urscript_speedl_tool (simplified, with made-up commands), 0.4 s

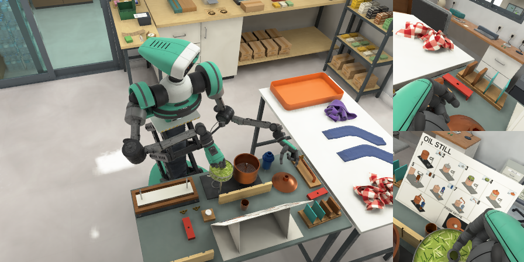R 132 1212 980, 26 96 13, 42 1 -91, 7, tips 14 30 124, 16 60 125, 7 45 63, -10 43 56, -22 42 51. L 519 1359 1109, -22 52 -83, -97 0 26, 40, tips 15 -9 125, 15 -84 126, 6 -44 74, -10 -40 66, -22 -40 60. Base. Camera 1466, 0 71 71, 100 -1 0

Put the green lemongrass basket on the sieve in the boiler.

right: speedl(in_tool([0.219, -0.025, 0.080, 0.22, 0.01, -0.76]), a=5)
right: rq_move(255)
right: set_thumb([0.000, 0.000, 0.000])
right: set_index([0.000, 0.000, 0.000])
right: set_middle([0.000, 0.000, 0.000])
right: set_ring([0.000, 0.000, 0.000])
right: set_little([0.000, 0.000, 0.000])
left: speedl(in_tool([-0.033, -0.008, 0.035, 0.01, 0.00, -0.01]), a=5)
left: rq_move(147)
left: set_thumb([0.000, 0.000, 0.000])
left: set_index([0.000, 0.000, 0.000])
left: set_middle([0.000, 0.000, 0.000])
left: set_ring([0.000, 0.000, 0.000])
left: set_little([0.000, 0.000, 0.000])
set_base([0.000, 0.000, 0.000])
